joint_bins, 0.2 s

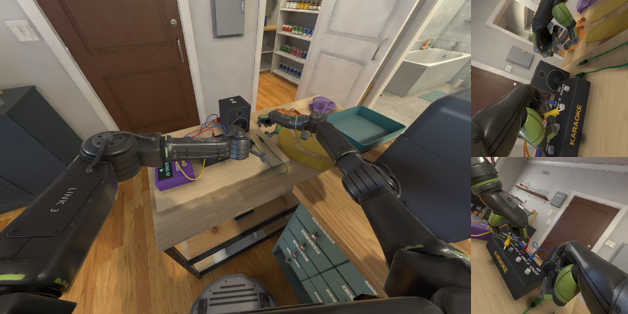R joints 62 28 -43 42 124 -61 -77, 676 -173 150, 26 58 -77, 41 65 64, 16, tips 17 25 106, 17 69 108, 6 43 74, -10 40 66, -21 39 60. L joints 86 6 -102 82 24 -75 66, 616 -32 130, 43 33 -84, -88 37 -31, 1, tips 18 -34 107, 19 -55 108, 7 -45 62, -10 -43 56, -22 -42 50. Torso joints 405. Base. Camera 105 -9 576, 69 -6 -72, -8 -100 0

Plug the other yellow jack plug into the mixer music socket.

128 128 128 128 128 128 128 42 128 128 128 128 128 128 128 128 128 128 128 128 128 128 128 134 134 118 135 121 133 110 0 128 128 128 128 128 128 128 128 128 128 128 128 128 128 128 128 128 128 128
